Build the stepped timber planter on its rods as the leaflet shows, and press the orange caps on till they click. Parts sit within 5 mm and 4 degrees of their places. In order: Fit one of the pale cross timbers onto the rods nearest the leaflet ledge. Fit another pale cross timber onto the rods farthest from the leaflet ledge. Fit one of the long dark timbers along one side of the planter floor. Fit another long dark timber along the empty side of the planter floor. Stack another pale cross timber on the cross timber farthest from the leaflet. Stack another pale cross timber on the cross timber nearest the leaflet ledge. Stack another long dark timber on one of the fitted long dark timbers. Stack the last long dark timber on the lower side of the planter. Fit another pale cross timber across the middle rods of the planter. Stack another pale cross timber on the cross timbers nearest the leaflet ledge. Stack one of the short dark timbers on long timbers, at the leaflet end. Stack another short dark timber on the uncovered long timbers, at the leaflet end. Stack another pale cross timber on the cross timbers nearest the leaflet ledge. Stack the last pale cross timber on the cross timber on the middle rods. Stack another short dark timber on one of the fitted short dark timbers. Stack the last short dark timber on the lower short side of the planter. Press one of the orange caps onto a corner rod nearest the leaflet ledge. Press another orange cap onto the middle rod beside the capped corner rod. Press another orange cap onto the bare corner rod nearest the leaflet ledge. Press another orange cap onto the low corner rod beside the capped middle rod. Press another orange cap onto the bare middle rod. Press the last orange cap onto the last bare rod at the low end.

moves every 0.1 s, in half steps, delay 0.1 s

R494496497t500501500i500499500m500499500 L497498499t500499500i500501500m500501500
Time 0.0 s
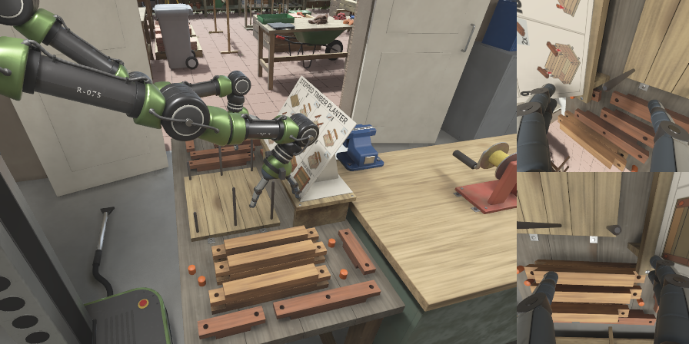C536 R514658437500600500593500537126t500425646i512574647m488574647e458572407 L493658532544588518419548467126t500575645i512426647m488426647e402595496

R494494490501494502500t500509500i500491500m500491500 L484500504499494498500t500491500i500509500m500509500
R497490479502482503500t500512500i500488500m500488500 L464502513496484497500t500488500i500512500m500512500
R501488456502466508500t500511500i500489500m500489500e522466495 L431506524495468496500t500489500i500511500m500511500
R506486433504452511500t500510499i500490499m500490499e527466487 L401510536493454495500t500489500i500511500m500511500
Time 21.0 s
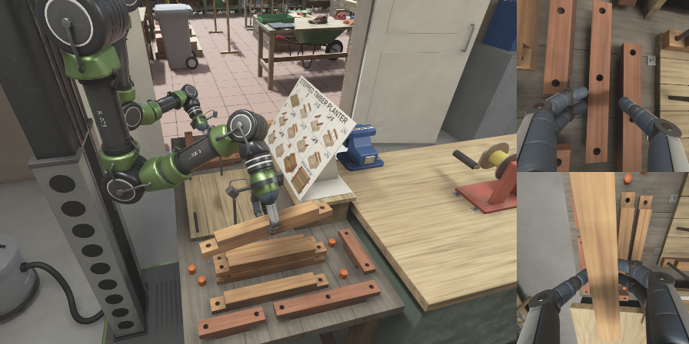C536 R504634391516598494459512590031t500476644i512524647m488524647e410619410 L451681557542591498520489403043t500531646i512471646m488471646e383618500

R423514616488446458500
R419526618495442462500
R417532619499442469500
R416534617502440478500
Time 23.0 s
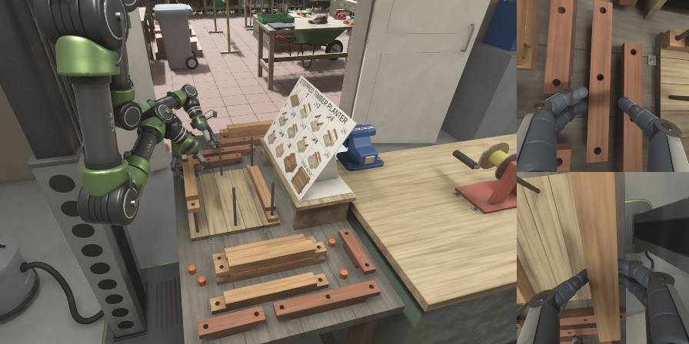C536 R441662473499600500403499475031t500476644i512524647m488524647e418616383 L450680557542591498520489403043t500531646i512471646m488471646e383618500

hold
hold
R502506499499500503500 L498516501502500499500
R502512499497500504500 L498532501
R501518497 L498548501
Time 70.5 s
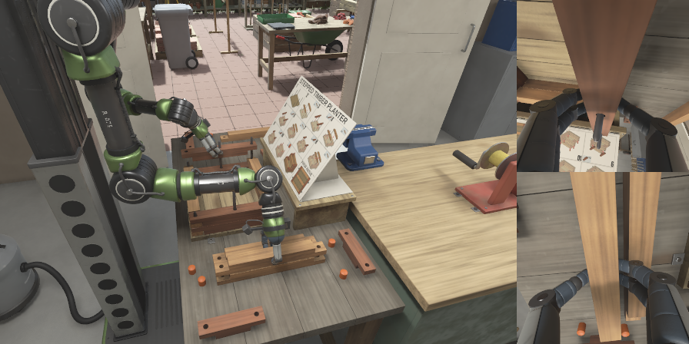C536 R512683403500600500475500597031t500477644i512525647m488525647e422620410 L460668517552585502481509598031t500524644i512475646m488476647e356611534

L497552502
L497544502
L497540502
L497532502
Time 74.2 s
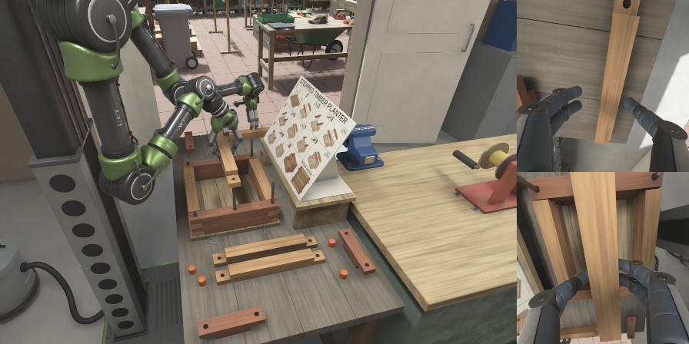C536 R473643481497600499403497475031t500477644i512525647m488525646e418620407 L494680605501600499473501596059t500539646i512463647m488462647e428609541

hold
R496498497
Rt500530487
L500498496500500500500
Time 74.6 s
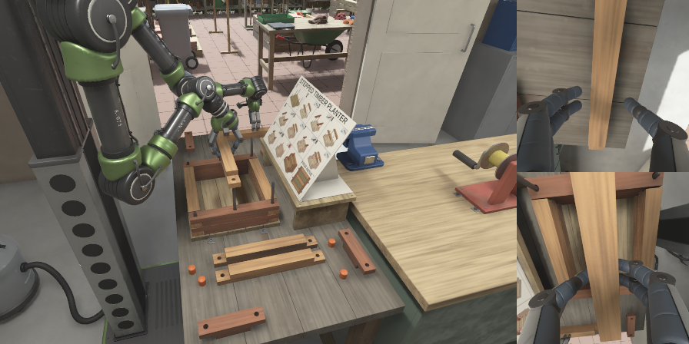C536 R473643481497600500403497475031t500477644i512525647m488525646e418620407 L495683607500600500475500597059t500539646i512463647m488462647e430608543

hold
hold
hold
R498498497 L501498497
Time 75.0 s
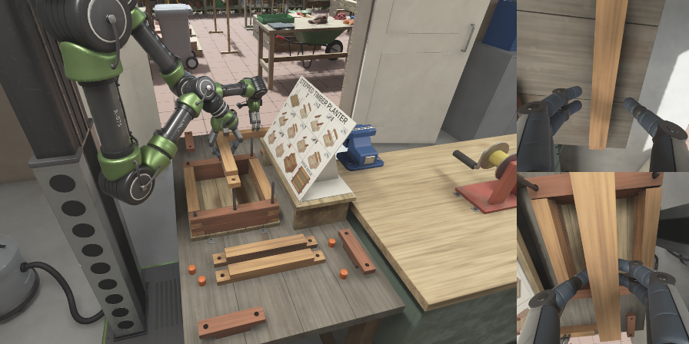C536 R473643481497600500403497475031t500476644i512525646m488525646e418620407 L495683607500600500475500597059t500539646i512463647m488462647e430608542

hold
hold
hold
R498506497498500501500 L496510497t500496500i500504500m500505500
R499514494 L495524496500502500500t500495500i500505500
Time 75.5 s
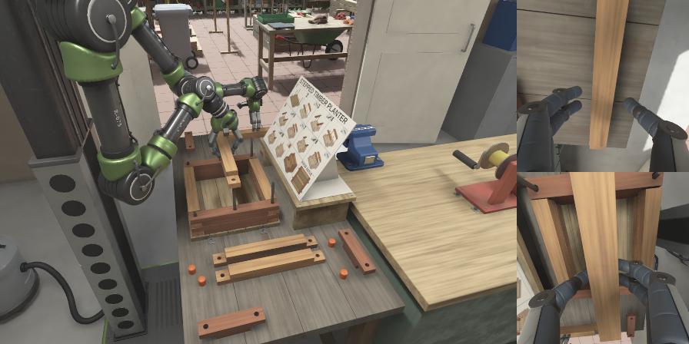C536 R473644481497600499403497475031t500476644i512525646m488525646e418620407 L496683607500600500475500597058t500538646i512463647m488463647e430608543

R500520496498500501500 L495536496t500495500i500505500m500505500
R498520497 L498538497t500495500i500505500m500506500
R498520497 L499534498t500495500i500505500m500506500
R498520497 L499526498502500499500t500495500i500505500m500506500
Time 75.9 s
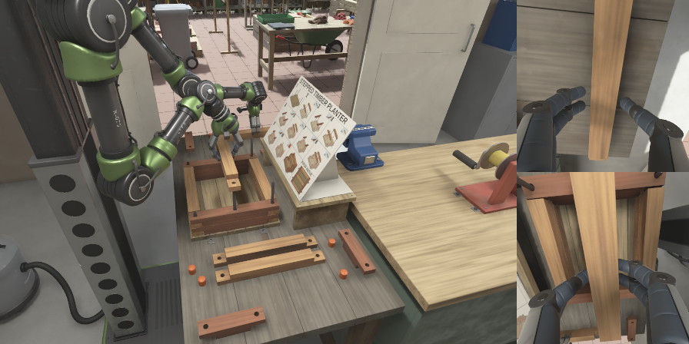C536 R473648481497600498403496475031t500476644i512525646m488525646e418620406 L495690607499600499476500597045t500532646i512469647m488470647e432607544

R499514498 L497514499t500495500i500505500m500506499
Lt500495500i500505500m500506500
Lt500495500i500505500m500506500
R496498497 Lt500500499i500505500m500501500
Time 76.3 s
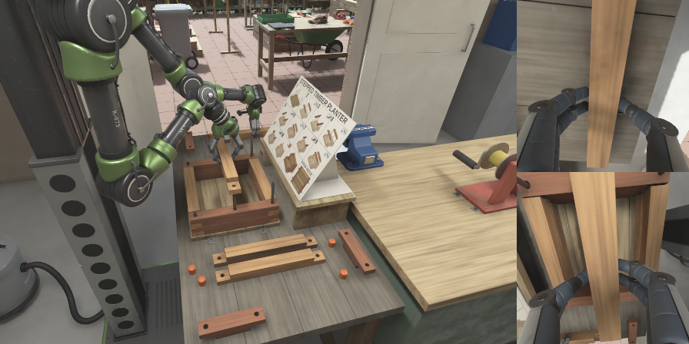C536 R473650481497600499403496475031t500476644i512525646m488525646e417620405 L495692607500600500476500597035t500527646i512474647m488475647e432607544

Lt500498499i500501500m500502499
Lt500485495i500510497m500512496
L499498498t500472489i500519493m500521492
R499500498 Lt500465483i500526489m500528489
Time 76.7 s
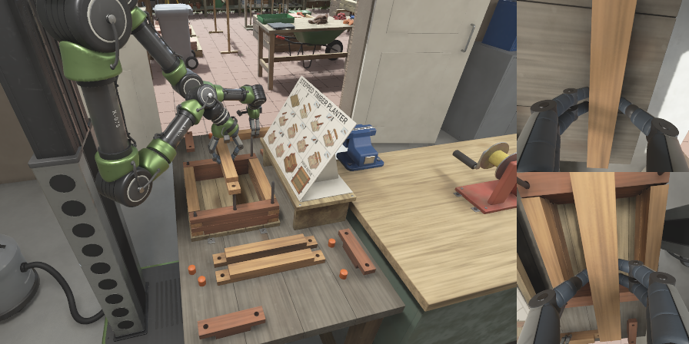C536 R473650481497600499403496475031t500476644i512525646m488525646e417620405 L495692607500600500476500597033t500526645i512476646m488476647e432607544

R499516498 Lt500467484
R499534498 Lt500468485
R499550498 Lm500528489
R499556498
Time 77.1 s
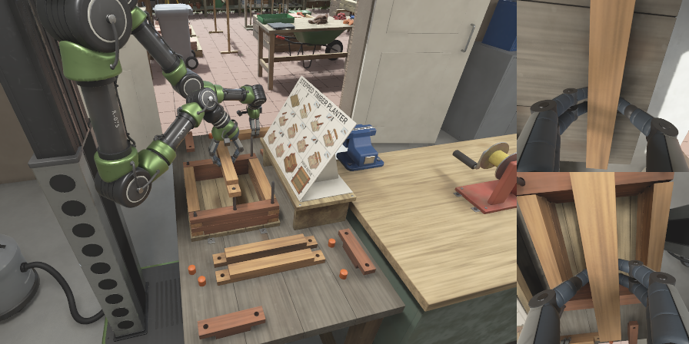C536 R473655481497600498403496475031t500476644i512525646m488525646e417620404 L495692607500600500476500597031t500524644i512476646m488476646e432607544

R499556498
R496554497
R495544496
R494536497
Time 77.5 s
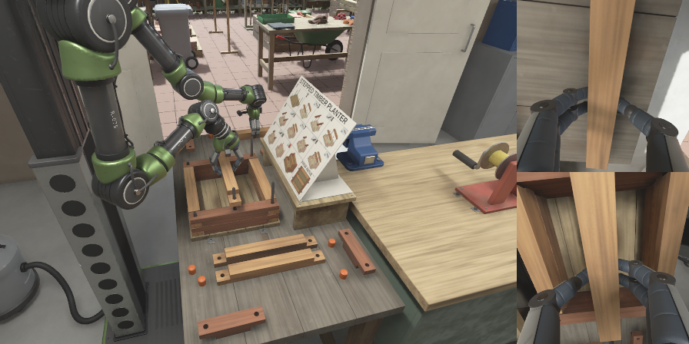C536 R473665481496600498403496475031t500476644i512525646m488525646e416620402 L495692607500600500476500597031t500524644i512476646m488476646e432607544

R494526497
R495520498
R496512497
hold
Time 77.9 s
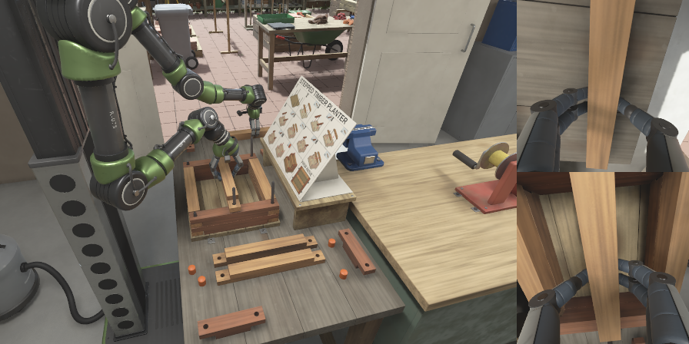C536 R472669481497600499403497475031t500476644i512525646m488525646e415619402 L495692607500600500476500597031t500524644i512476646m488476646e432607544

hold
hold
Rt500516495i500485495m500485495 L498474497
R496496497t500501500i500499500m500499500 L497448495
R496494497t500499500i500501500m500501500 L492416490505502502500
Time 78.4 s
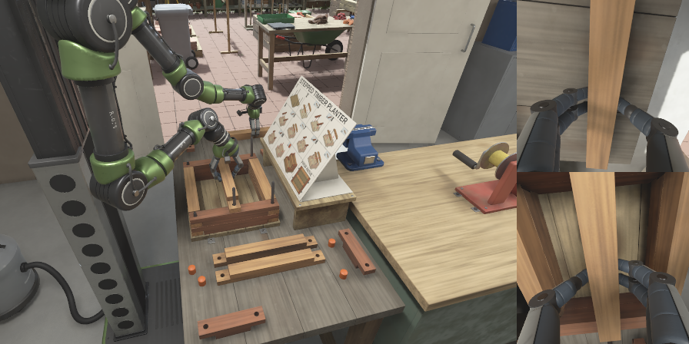C536 R472669481497600499403497475032t500476645i512525646m488525646e415619401 L495692607500600500476500597031t500524644i512476646m488476646e432607544

R498490497t500498500i500503500m500503500 L486394483511506503500
R498474497t500498500i500504500m500504500 L474380469518510504500
R501452490501504502500t500493500i500508500m500508500 L463378454526516506500
R510428465499512507500t500487500i500511500m500510500 L450386439534520508500
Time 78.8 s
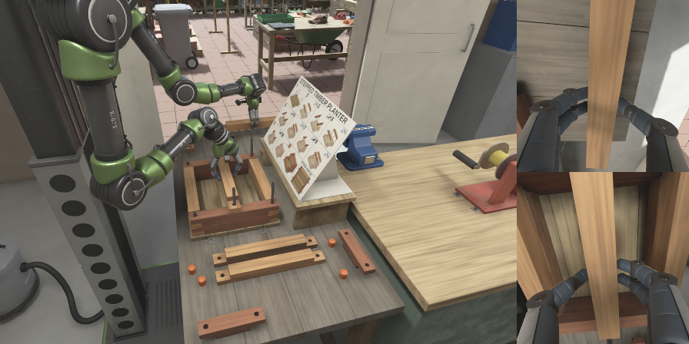C536 R472666481497600499403496475039t500472645i512528647m488528647e415619402 L493672603499600508480492598031t500524644i512476646m488476646e422614535

R522416433497522515500t500490500 L440392426543526508500
R534430397496534523500i500505500m500505500 L433400412550530507500
R540452370497544527500 L431406401550534504500
R539476352499552528500 L435414392547538502500t500469487i500527489
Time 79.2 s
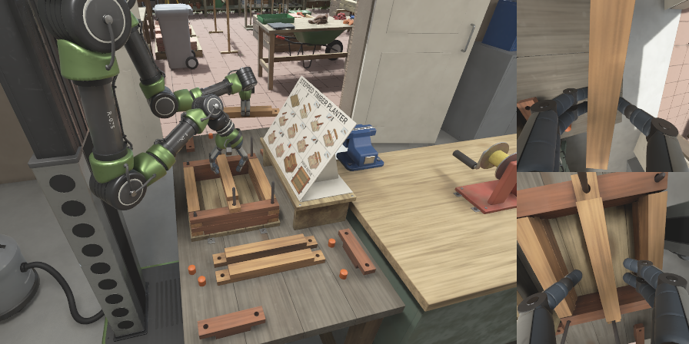C536 R475655471489599499402489487059t500461645i512537647m488537647e414619402 L484655593497595530493470595031t500524644i512476646m488476646e408618524

R535488344504554523500 L442420383543542499500
R526498341505554518500 L455428374533546498500
R521506340509556511500 L470438368526550497500
R517514340509556504500 L486450364512554498500
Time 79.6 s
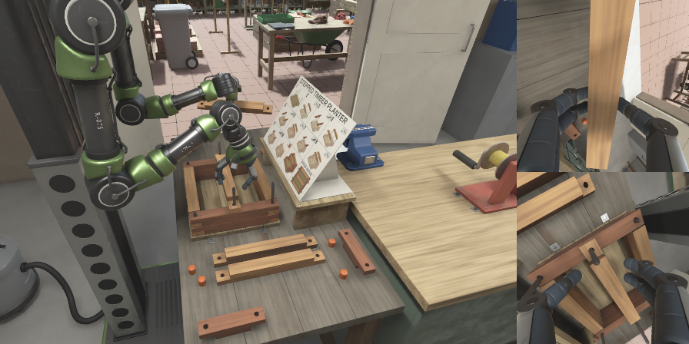C536 R482651441474596509406472521059t500461645i512538647m488537647e406619404 L473639570510583555518444581031t500525644i512476646m488476646e378619516

R512520340509556500500 L503462361503556501500
R507526343509556495500 L521476360491556505500
R502532343509558491500 L534486360483556510500
R498538343507558487500 L549498361476554515500
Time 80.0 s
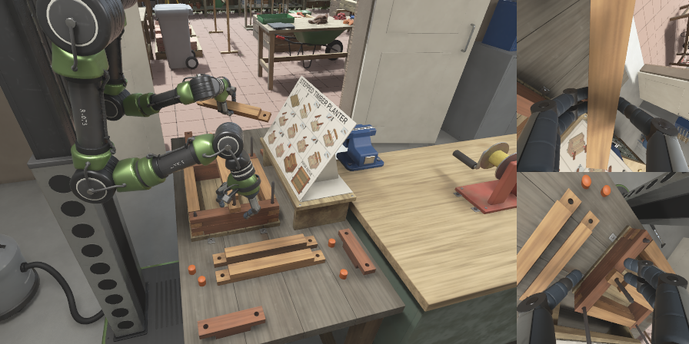C536 R485655414479595524419469550059t500461645i512538647m488537647e398617412 L475633546527582550544443570031t500525644i512476646m488476646e370617522

R496542344505558484500 L560506364472554520500
R493544346501558481500 L566514367471552525500
R491546347500556479500 L571518369471552530500
R487548349497556479500 L574520370471550534500
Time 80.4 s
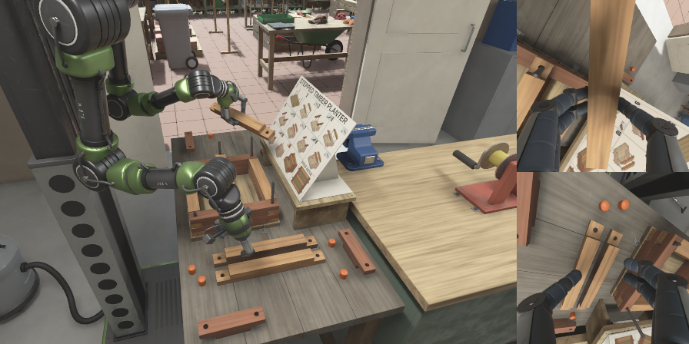C536 R485662387499595532438474574060t500461645i512538647m488537647e400617422 L485634522528592527571462559031t500525644i512476646m488476646e382619521

R488550354496556480500 L575520372475550537500
R489558373495548482500 L574520374477550538500
R491564397494538485500 L571520381481548536500
R494566435495526491500 L555526405486536528500
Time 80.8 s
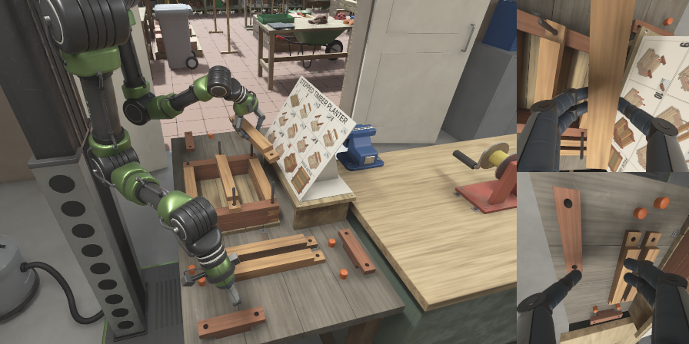C536 R484671362519594529462480590060t500461645i512538647m488537647e407618424 L498638499511599507592487538031t500525644i512476646m488476646e403619513

R496560463495516496500 L536530437490524519500
R497540486 L517522468494512510500
L505510488
hold
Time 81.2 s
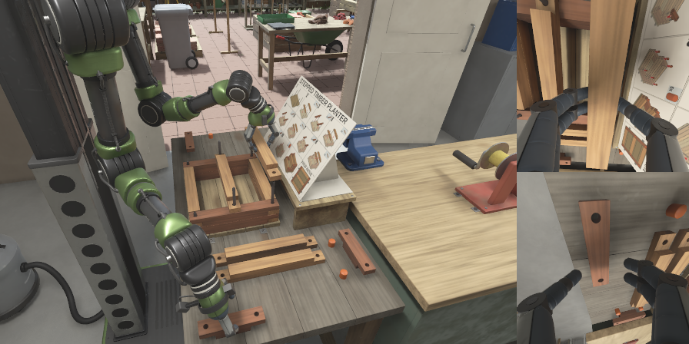C536 R484680355524594526470482594060t500461645i512538647m488537647e409618423 L504643488500600501597500525031t500525644i512476646m488476646e411618511

hold
hold
hold
hold
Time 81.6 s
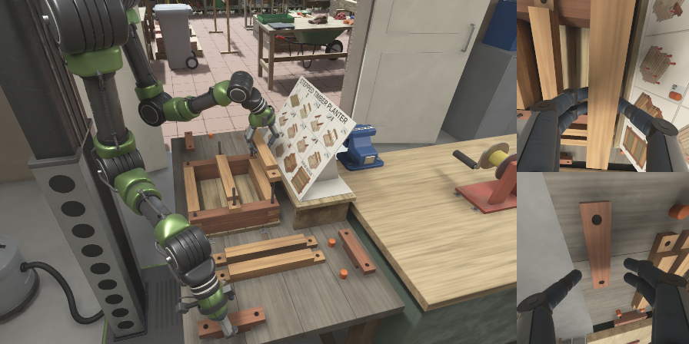C536 R484681355525594525470483594060t500461645i512538647m488537647e409618423 L504643488500600500597500525031t500525644i512476646m488476646e411618511

R497498502 L497498502
hold
hold
hold
hold
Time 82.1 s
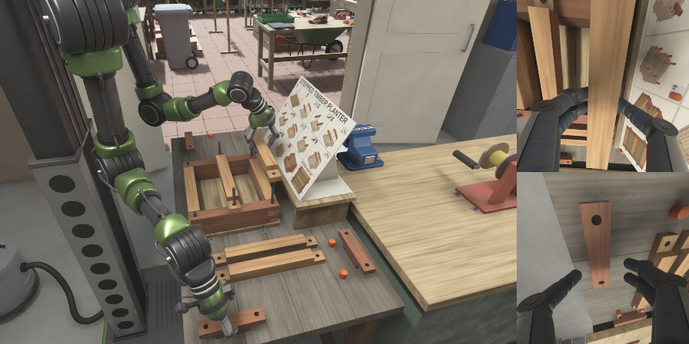C536 R484681355525594525470483594060t500461645i512538647m488537647e409618423 L504643488500600500597500525031t500525644i512476646m488476646e411618511

R498516501499500498500t500505500i500495500m500495500 L499504503499502503500i500528488m500528488
R499534503 L499510503498502505500
R499550503t500505500i500495500m500495500 L499516503498502505500
R499552503t500505500i500495500m500495500 L498520501
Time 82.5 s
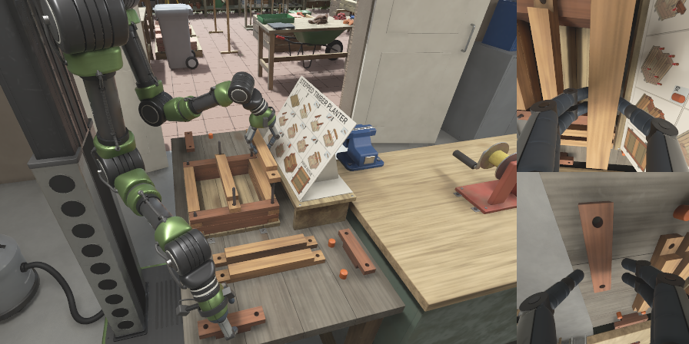C536 R484684356525594525470483594052t500465645i512534647m488534647e409618423 L504645488498600500597502524031t500525644i512476646m488476646e411618511

R498548501t500505500i500495500m500495500 L498524501
R498538501t500505500i500495500m500495500 L498524501
R498522501t500504500i500495500m500495500 L498516501
Rt500504500i500495500m500495500
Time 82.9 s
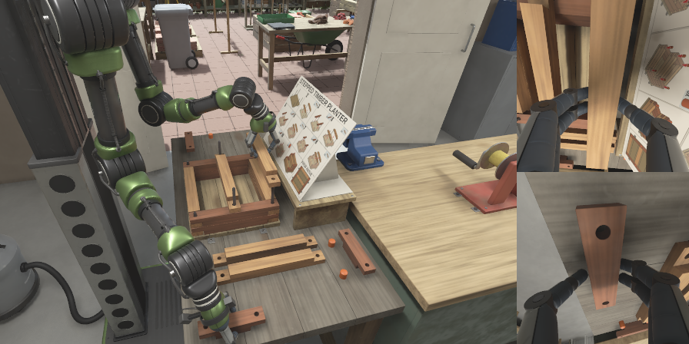C536 R484693356525594525470483594041t500470645i512529647m488528647e410619422 L504649488497600500597503524031t500525644i512476646m488476646e411618511

Rt500504500i500495500m500495500 L497500502
Rt500501500i500495500m500495500
Rt500506499i500495499m500495499
Rt500519493i500486495m500486495
Rt500531486i500477491m500477491
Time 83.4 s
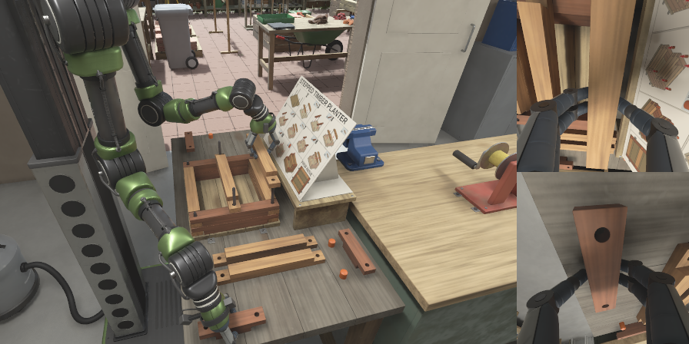C536 R484693356525594524470484594035t500473645i512524647m488524647e410619422 L504649489497600500597503524031t500525644i512476646m488476646e410618511

Rt500533484i500474490m500474490 L497500499
Rt500533485i500473490m500473490 L497516499
Rt500532485i500473489 L497534499
L496550500
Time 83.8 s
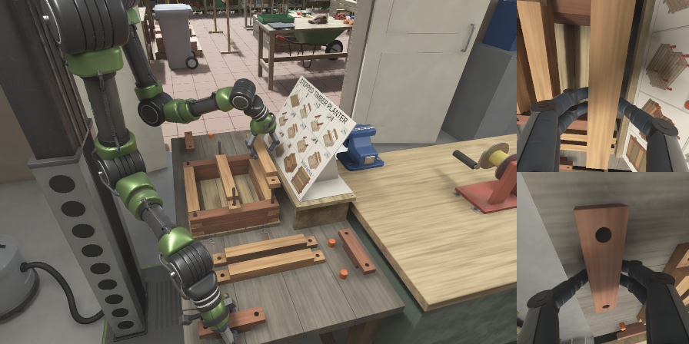C536 R484693356525594524470484594032t500475644i512524646m488524646e410619422 L504651488497600500597503524031t500525644i512476646m488476646e410618511

Rm500473489 L498556501
L498556501
L498552501
L498544501
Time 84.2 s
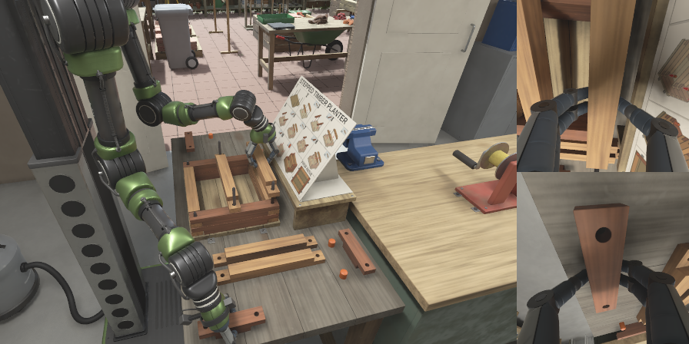C536 R484693356525594524470484594032t500475644i512524646m488524646e410619422 L504661488497600500597503524031t500525644i512476646m488476646e408619512

L501536502
L501528502
L501520502
L501510502
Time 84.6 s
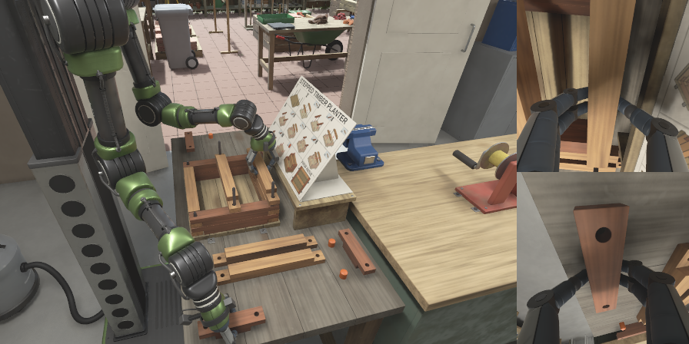C536 R484693356525594524470484594032t500475644i512524646m488524646e410619422 L504668488497600500597503524031t500525644i512476646m488476646e408619512

hold
Lt500470487i500528487
hold
hold
R498476501 Lt500484495i500515495m500515495
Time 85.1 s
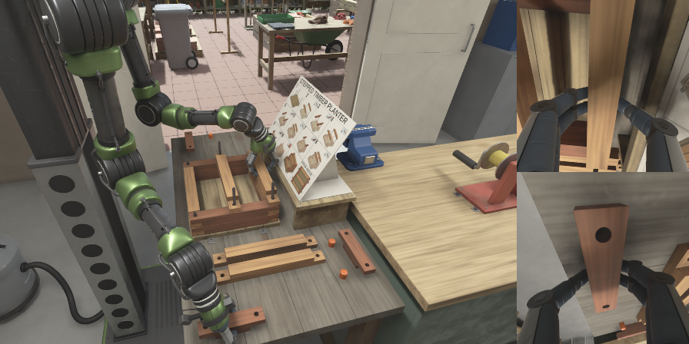C536 R484693356525594524470484594032t500475644i512524646m488524646e410619422 L504669488497600500597503524031t500525644i512476646m488476646e408619512

R500448504 Lt500500501i500500501m500501500
R504416516500498500500 L499494503t500502500i500499500m500499500
R510398535503496501500 L499490503t500503500i500498500m500498500
R522400565506494503500 L498474501t500504500i500498500m500498500
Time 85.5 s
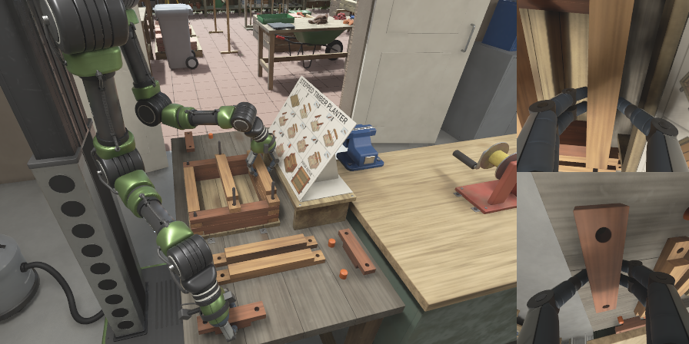C536 R485684357525594525469484594032t500475644i512524646m488524646e407618424 L505669488497600500597503524036t500526645i512473647m488473647e408619512

R533414592508492507500 L497452502t500508500i500493500m500492500
R539438616509490509500 L494420506500496500500t500510501i500488500m500487500
R540454631509490509500 L487398514500490500500t500509501i500490500m500490500
R537460637509492504500 L472394536499476503500i500495500m500495500
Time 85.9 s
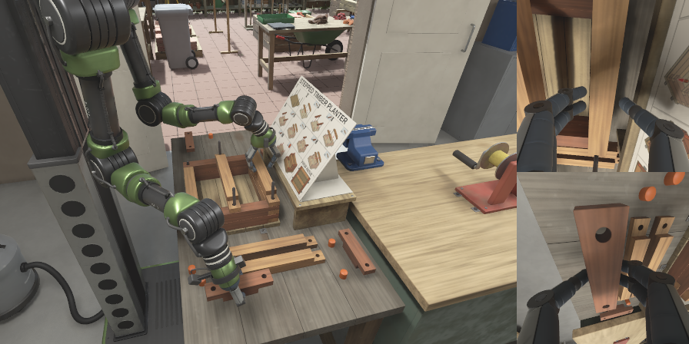C536 R490670371521594529466479592032t500475644i512524646m488524646e403618423 L505661489497600499597503524049t500534645i512467647m488467647e408619512

R532458640506494503500 L453406560497460504500
R523452640 L435440581495446507500
R517446642502500499500 L424474597495436507500
R510442643501502497500 L418500605493430508500
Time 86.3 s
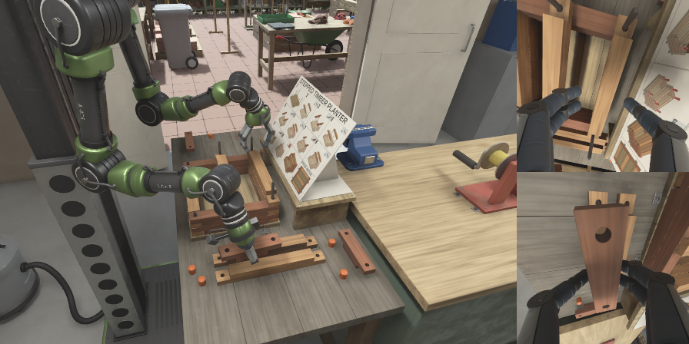C536 R496663395517593532463475590032t500475644i512524646m488524646e398617417 L498645497496600497590505544059t500539646i512462647m488462647e407619513

R507438640498504497500 L418512607494428506500
R503434638497506495500 L417516606492428507500
R502432636494508494500 L417518606492428507500
R498432633494508494500 L417516606491428505500
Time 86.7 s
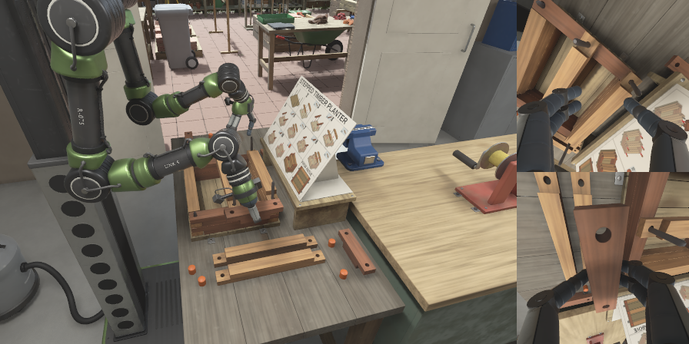C536 R498651423520593530466479591032t500475644i512524646m488524646e400618405 L482646518495599489558512580060t500539646i512462647m488462647e393620517

R496438628494508494500 L417516606493428504500
R494470609495508496500 L416518604495428503500
R494508581498506497500 L417520601494428501500
R497534548 L418522596494428501500
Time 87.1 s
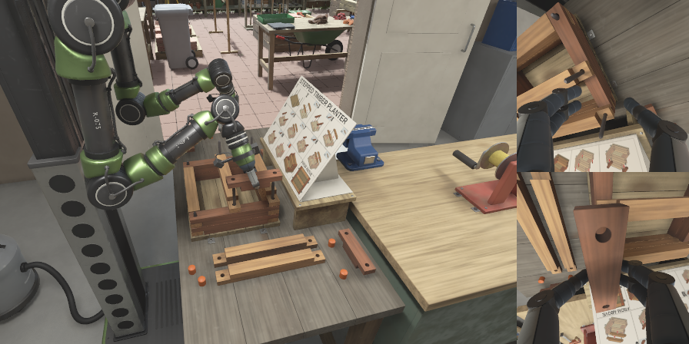C536 R497642442525594525469483594032t500475644i512524646m488524646e409619404 L470649534499598483524517596060t500539646i512462647m488462647e385620516

R497540520 L421522592494428501500
R497530504500500500500 L422526587496428500500
L425528583497428499500
L425530580497428499500
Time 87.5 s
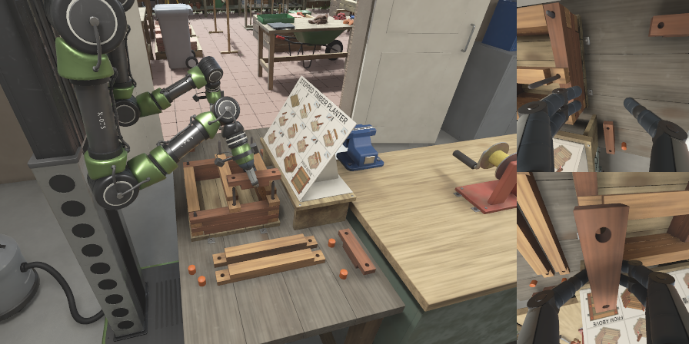C536 R497649448526594524471484594032t500475644i512524646m488524646e411619404 L454653553509597479475522594060t500539646i512462647m488462647e379619510

L428532576497428499500
L431534573497428499500
L432536567497428499500
L432538563498428501500
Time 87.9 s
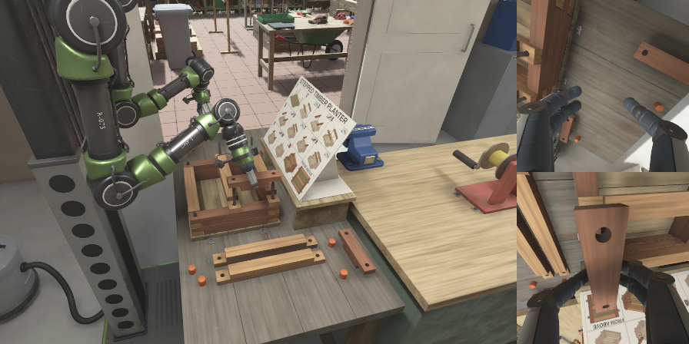C536 R497649448526594524471484594032t500475644i512524646m488524646e411619403 L443658565517597482442525577060t500539646i512462647m488462647e380619507

L434538559500428500500
L438540553500428500500
L440542549498428501500
Rt500531486 L442544548499428503500
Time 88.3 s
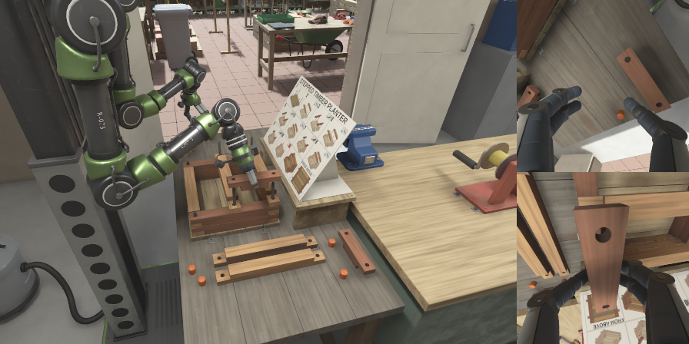C536 R497649448526594524470484594032t500475644i512524646m488524646e411619403 L431666577525596492412526539060t500539646i512462647m488462647e384619505

L443544545499430503500
L444544543499430503500
L449544540498434501500
L460544531498448501500
